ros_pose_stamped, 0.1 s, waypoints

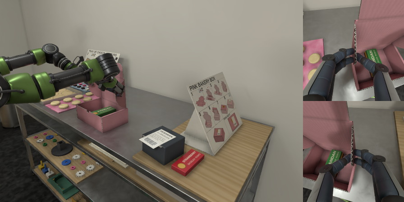R 643 -79 175, 66 30 -69, 41 -91 0, 0, tips 0 -8 143, 12 7 145, -12 6 143. L 614 144 176, 72 -11 -68, -16 -99 0, 0, tips 0 9 143, 12 -5 145, -12 -5 143. Base. Camera 190 -832 463, 62 70 -35, 76 -65 2
right_pose: {position: {x: 0.6430, y: -0.0787, z: 0.1753}, orientation: {x: -0.897, y: -0.194, z: -0.387, w: 0.083}}
right_gripper: {position: 0.0000}
right_thumb: {thumb_x: 0.0000, thumb_y: -0.0084, thumb_z: 0.1431}
right_index: {index_x: 0.0115, index_y: 0.0066, index_z: 0.1451}
right_middle: {middle_x: -0.0115, middle_y: 0.0061, middle_z: 0.1429}
left_pose: {position: {x: 0.6141, y: 0.1444, z: 0.1758}, orientation: {x: 0.915, y: -0.074, z: 0.396, w: 0.031}}
left_gripper: {position: 0.0000}
left_thumb: {thumb_x: 0.0000, thumb_y: 0.0095, thumb_z: 0.1430}
left_index: {index_x: 0.0115, index_y: -0.0054, index_z: 0.1451}
left_middle: {middle_x: -0.0115, middle_y: -0.0049, middle_z: 0.1429}
base: {forward: 0.0000, left: 0.0000, turn_left: 0.000}

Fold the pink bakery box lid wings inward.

right_pose: {position: {x: 0.6274, y: -0.0586, z: 0.1603}, orientation: {x: -0.876, y: -0.152, z: -0.452, w: 0.078}}
right_thumb: {thumb_x: 0.0000, thumb_y: 0.0070, thumb_z: 0.1343}
right_index: {index_x: 0.0115, index_y: -0.0160, index_z: 0.1334}
right_middle: {middle_x: -0.0115, middle_y: 0.0021, middle_z: 0.1414}
left_pose: {position: {x: 0.6015, y: 0.1223, z: 0.1608}, orientation: {x: 0.888, y: -0.035, z: 0.458, w: 0.018}}
left_thumb: {thumb_x: 0.0000, thumb_y: -0.0065, thumb_z: 0.1340}
left_index: {index_x: 0.0115, index_y: 0.0158, index_z: 0.1343}
left_middle: {middle_x: -0.0115, middle_y: 0.0012, middle_z: 0.1404}
base: {forward: 0.0000, left: 0.0005, turn_left: 0.000}
